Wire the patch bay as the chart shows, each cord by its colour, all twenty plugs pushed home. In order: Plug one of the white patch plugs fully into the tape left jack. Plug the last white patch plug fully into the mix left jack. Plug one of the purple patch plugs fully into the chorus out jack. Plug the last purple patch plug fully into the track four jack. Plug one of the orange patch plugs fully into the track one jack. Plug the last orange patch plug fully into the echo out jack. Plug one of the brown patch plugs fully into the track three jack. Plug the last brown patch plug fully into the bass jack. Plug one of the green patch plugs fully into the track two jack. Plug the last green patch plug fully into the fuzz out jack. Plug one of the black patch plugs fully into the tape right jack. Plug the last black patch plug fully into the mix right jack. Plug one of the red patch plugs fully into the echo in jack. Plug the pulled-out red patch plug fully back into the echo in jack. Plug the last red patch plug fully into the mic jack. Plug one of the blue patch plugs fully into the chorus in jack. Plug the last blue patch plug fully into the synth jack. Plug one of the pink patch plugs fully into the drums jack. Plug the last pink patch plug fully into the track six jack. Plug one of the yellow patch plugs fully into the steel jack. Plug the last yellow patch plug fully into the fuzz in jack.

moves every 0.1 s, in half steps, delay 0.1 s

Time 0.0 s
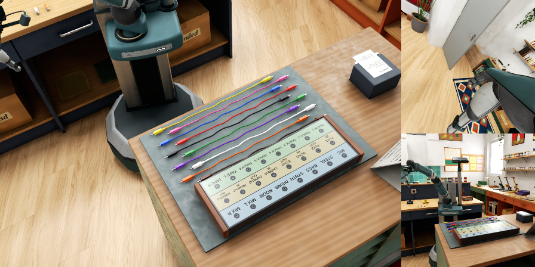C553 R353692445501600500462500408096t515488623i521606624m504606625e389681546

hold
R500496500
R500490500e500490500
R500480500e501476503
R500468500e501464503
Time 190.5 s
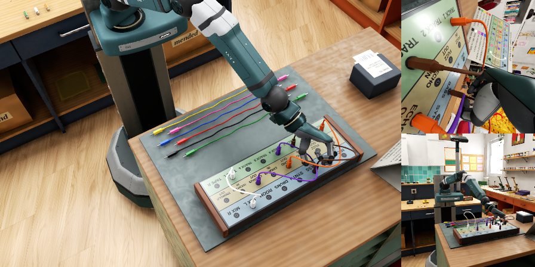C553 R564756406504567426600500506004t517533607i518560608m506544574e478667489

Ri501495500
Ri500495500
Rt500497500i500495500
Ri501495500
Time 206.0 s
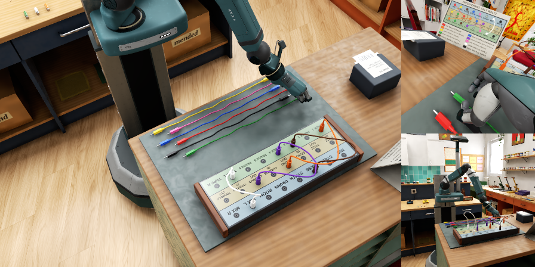C553 R564776489528593525566500425013t517527607i517567607m506543574e486653513

R502522501
R502516501
R500508500
hold
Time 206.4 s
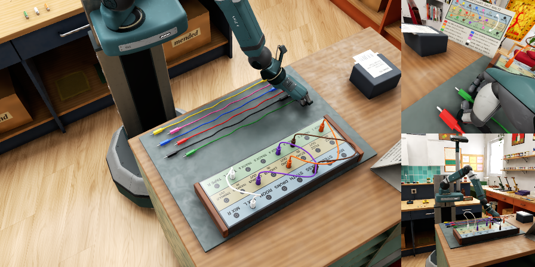C553 R565779490528593525566500425013t517527606i517567607m506543574e488656513

R498502499
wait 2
Rt500504500i501496500
R500502500
Ri501496500
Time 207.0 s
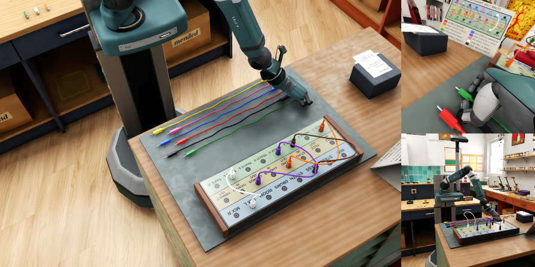C553 R565779490528593525566500425008t518530606i518563607m506543574e488656513

R500502500t500503500i500496500
Ri500496500
Rt499498500i500496500
Rt499496500i500496500
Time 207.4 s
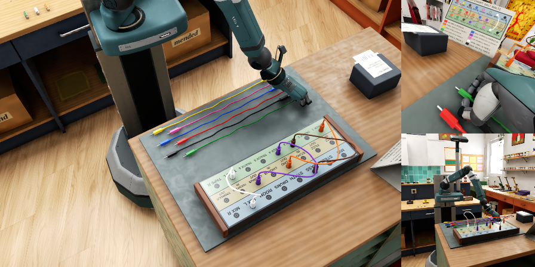C553 R565779490528593525566500425005t518532606i518560607m506543574e488656513

Ri500496500
Ri501496501
Ri501496501
Ri500498500
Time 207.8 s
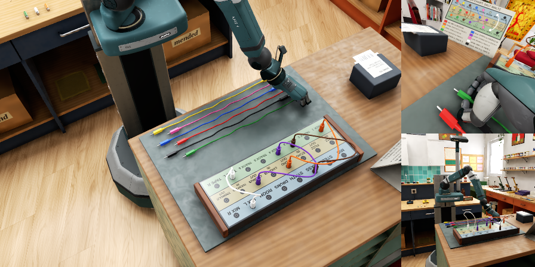C553 R565779490528593525566500425006t518528606i519555608m506543574e488656513

Rt500504499i500498498m500500499
Rt501508498i501495496m500500497
Rt501511496i502492495
Rm500500497
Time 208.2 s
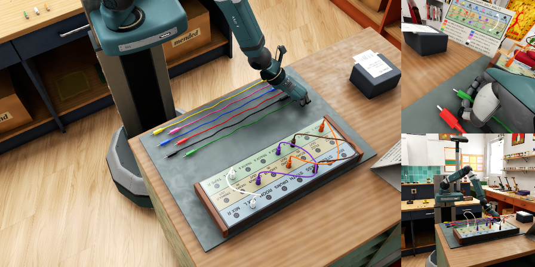C553 R564779490528593525566500425002t518533606i520555607m506544571e488656513

Rt500506497m500500497
Rm500500497
Ri500490494m500500497
R500500500
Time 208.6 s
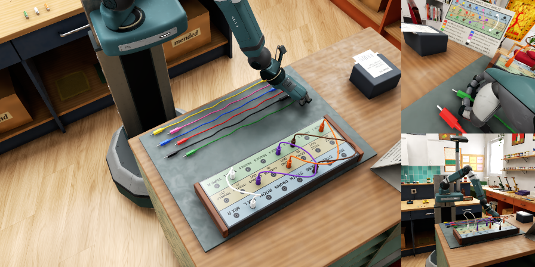C553 R564779490528593525566500425001t518534606i520556608m507544568e488656513

R502494501t500505496m500500497
R500486500
R500474500t500502498i500493496m500500497
R500474500t500499499i500495497
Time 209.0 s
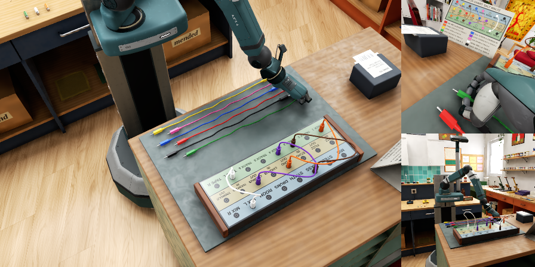C553 R564776490528593525566500425001t518534606i519556608m507544564e486653513

R502484501m500501498
R500496500
Rt500503499i500494498m500501499
hold
